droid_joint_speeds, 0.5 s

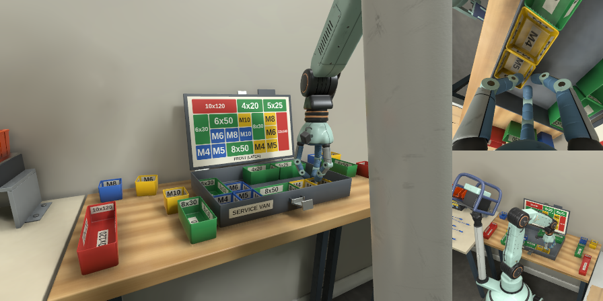R joints 20 1 124 5 49 -23, 306 -116 57, -7 2 -100, 100 0 -7, 15, tips 0 -16 147, 13 8 147, -14 8 147. Torso joints 162. Base. Camera -134 351 268, 89 -40 -23, -41 -91 0

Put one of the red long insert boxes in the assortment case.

[0.23, -0.01, -0.17, 0.00, 0.16, -0.85, 0.89, 0.000, 0.000, 0.000, 0.000, 0.000, 0.000, 0.000, 0.000, 0.000, 0.000, 0.000, 0.000, 0.000]
